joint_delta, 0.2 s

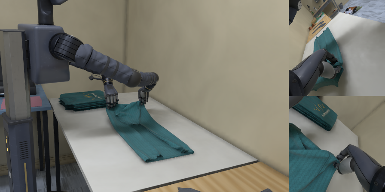R joints 62 19 -71 54 95 -56 -55, 633 -51 83, 0 3 -100, 25 97 3, 1, tips 16 43 122, 16 59 126, 4 58 125, -13 51 122, -28 54 109. L joints 62 32 -89 98 93 -51 -49, 417 10 80, -1 -3 -100, 24 97 -3, 3, tips 16 -42 121, 19 -61 125, 5 -59 124, -13 -57 122, -28 -56 109. Torso joints 772. Base. Camera -418 -1366 603, 61 75 -27, 78 -62 5

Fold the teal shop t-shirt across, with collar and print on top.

R516500502516498491524499t504527486i504478491m501491496r500500500l500500500 L528517500524514485513497t503476488i501520492m500507496r501503499l500500500 B500500500
